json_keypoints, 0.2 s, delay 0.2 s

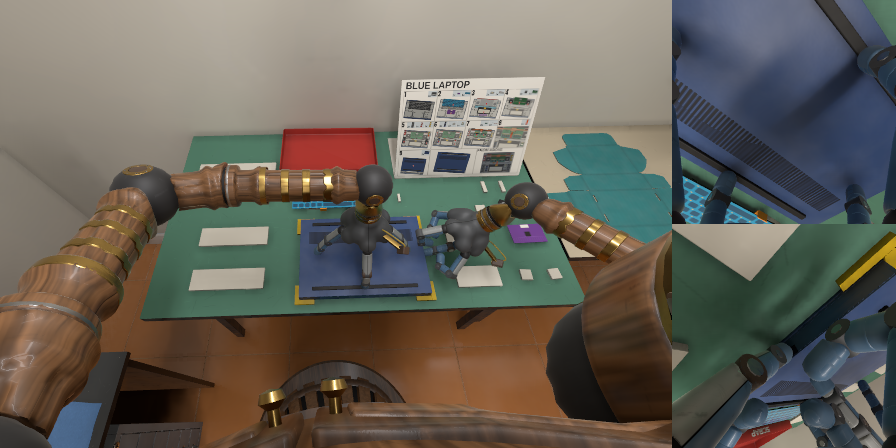R 449 -337 26, 8 56 -82, 12 82 57, 17, tips 0 -2 180, 34 0 132, 0 35 132, -34 0 132. L 476 -155 45, 0 0 -100, -99 15 0, 176, tips 0 99 179, 123 0 174, -1 -97 179, -123 0 174. Base. Head -10 58. Camera 101 -17 816, 52 -9 -85, -17 -98 0
{"right": {"points": [439.5, -404.7, 125.2, 446.8, -352.4, 15.8, 451.1, -322.5, 36.6], "thumb": [0.0, -1.7, 179.7], "index": [33.9, 0.2, 132.3], "middle": [0.2, 34.5, 131.8], "ring": [-34.5, 0.2, 131.9]}, "left": {"points": [476.0, -155.2, 165.2, 379.1, -140.6, 45.0, 573.4, -169.5, 45.3], "thumb": [0.0, 99.3, 179.2], "index": [123.0, 0.0, 174.3], "middle": [-1.1, -96.8, 179.4], "ring": [-123.0, 0.0, 174.3]}, "base": [0.0, 0.0, 0.000], "head": [-0.175, 1.013]}

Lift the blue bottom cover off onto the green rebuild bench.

{"right": {"points": [440.6, -399.5, 122.8, 448.8, -339.8, 18.5, 451.2, -322.9, 30.4], "thumb": [0.0, 5.4, 175.7], "index": [34.1, 0.2, 132.2], "middle": [0.2, 34.6, 131.8], "ring": [-34.6, 0.1, 131.8]}, "left": {"points": [476.0, -156.0, 168.9, 386.9, -143.0, 48.6, 566.0, -169.0, 49.2], "thumb": [0.0, 63.4, 181.1], "index": [121.0, 0.0, 175.3], "middle": [-0.4, -45.7, 178.2], "ring": [-121.0, 0.0, 175.3]}}
